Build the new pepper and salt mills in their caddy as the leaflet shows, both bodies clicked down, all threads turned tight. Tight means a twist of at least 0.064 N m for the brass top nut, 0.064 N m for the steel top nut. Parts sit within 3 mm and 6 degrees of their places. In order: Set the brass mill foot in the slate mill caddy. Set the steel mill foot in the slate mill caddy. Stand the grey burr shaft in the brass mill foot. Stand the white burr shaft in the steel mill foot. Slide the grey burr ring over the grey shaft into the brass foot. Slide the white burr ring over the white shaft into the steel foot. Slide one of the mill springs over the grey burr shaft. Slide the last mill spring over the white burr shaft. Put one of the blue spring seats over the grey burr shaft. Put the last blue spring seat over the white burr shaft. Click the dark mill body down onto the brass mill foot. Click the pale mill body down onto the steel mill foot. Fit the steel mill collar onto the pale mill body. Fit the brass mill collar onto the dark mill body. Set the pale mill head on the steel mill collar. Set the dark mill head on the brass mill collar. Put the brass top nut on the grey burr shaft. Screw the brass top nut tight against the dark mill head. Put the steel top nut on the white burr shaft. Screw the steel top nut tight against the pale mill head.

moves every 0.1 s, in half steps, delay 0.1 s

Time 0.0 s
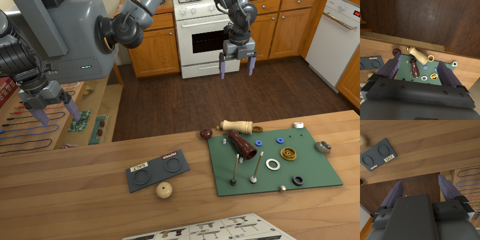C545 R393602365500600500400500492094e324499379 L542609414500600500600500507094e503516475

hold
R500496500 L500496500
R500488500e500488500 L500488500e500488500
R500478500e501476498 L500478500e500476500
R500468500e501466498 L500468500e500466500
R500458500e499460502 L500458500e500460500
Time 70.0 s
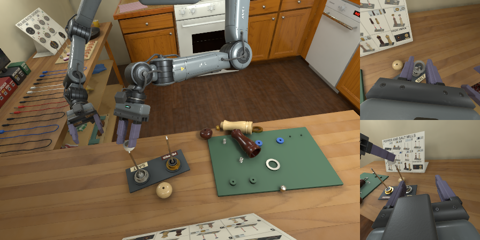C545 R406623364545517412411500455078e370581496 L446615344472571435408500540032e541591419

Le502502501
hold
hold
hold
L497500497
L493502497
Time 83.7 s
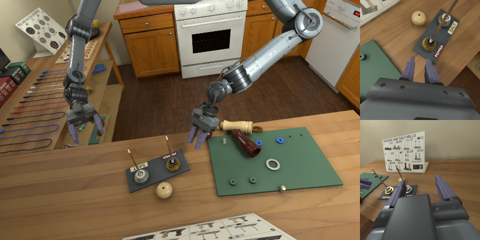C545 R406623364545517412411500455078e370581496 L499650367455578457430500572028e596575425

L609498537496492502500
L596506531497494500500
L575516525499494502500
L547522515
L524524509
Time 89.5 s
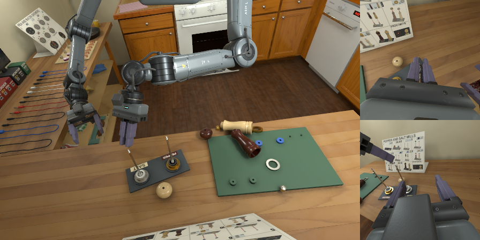C545 R406623364545517412411500455078e370581496 L445616345474576440408500539011e542586411

L496506492
L500508497
L500510500
L500512500
L500516500
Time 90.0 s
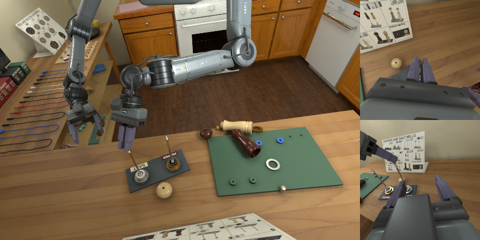C545 R406623364545517412411500455078e370581496 L444618343474576440408500540011e541585410

L502522501
L500536500
L500552500e506502502
L500570500e503502503
L500586503e499500502
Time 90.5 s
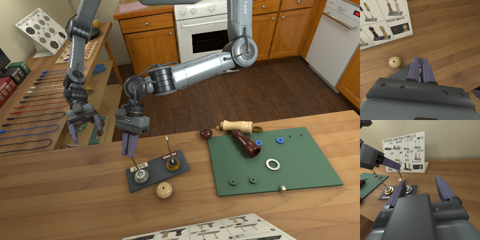C545 R406623364545517412411500455078e370581496 L444629343474576440408500539011e542585410

L500592500e493500502
L500592500e485504506
L500576500e484504507
L502558501e485504509
L502540501
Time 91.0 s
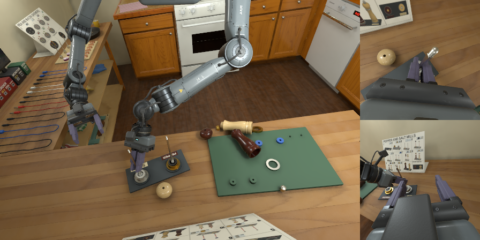C545 R406623364545517412411500455078e370581496 L444652343474576440408500540011e538585411

L499526502500500500512
L500512500
hold
hold
hold
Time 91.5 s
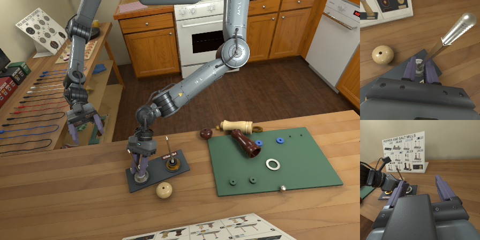C545 R406623364545517412411500455078e370581496 L444657343474576440408500539023e536586412

hold
L506490515
L515478533500502500520
L524474550
L529472562
L537472576
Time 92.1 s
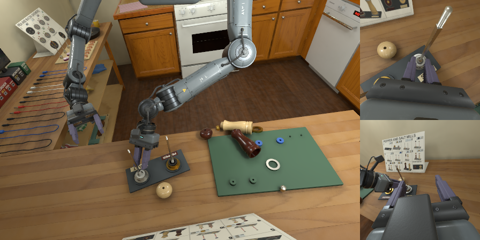C545 R406623364545517412411500455078e370581496 L447653350474576440408500540023e544587412

L544472582499502502500
L554476580499506502500e578496512
L563480569500506500500
L579486558500510500500
L596490549497514500500
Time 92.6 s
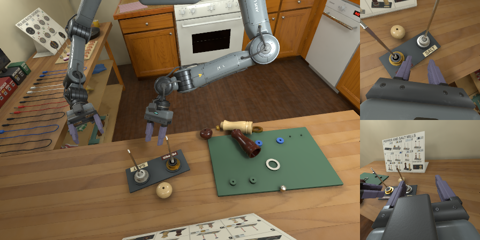C545 R406623364545517412411500455078e370581496 L463645373471575441410500544043e570584415

L613494542497514500500
L616496535499516502500
L617500527499518502500
L619500521499518502500
L618502516499518502500
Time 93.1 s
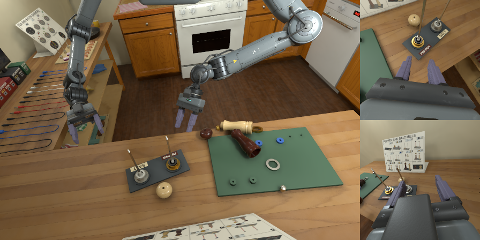C545 R406623364545517412411500455078e370581496 L491644382462574444417500556043e595570418

L619504511499520502500
L620506504497520500500
L621506497497518500500
L618510487499520502500
L614514476499520502500
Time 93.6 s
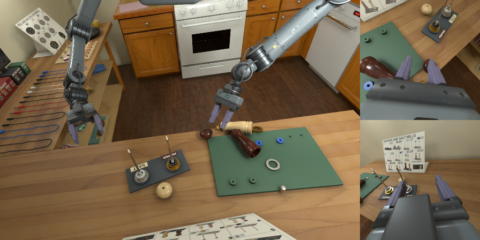C545 R406623364545517412411500455078e370581496 L524645384452572451429500570043e617546427

L612518467499520502500
L607520460500520503500
L591526463500516503500
L572530471499512502500
L544534484499508502500
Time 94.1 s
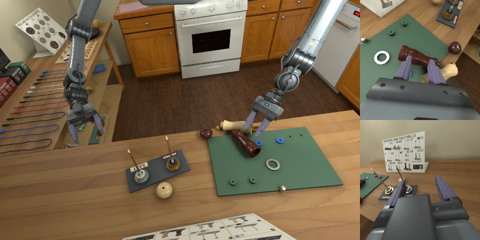C545 R406623364545517412411500455078e370581496 L554650375442571460443500582043e622535431

L520530491500504500500
L507518498500502500500
hold
hold
hold
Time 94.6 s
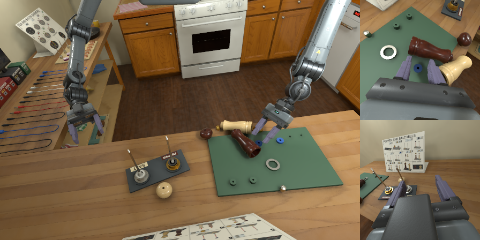C545 R406623364545517412411500455078e370581496 L560656373440570462446500584043e620539430

hold
L500518500
L501534498
L499538502
L500530500
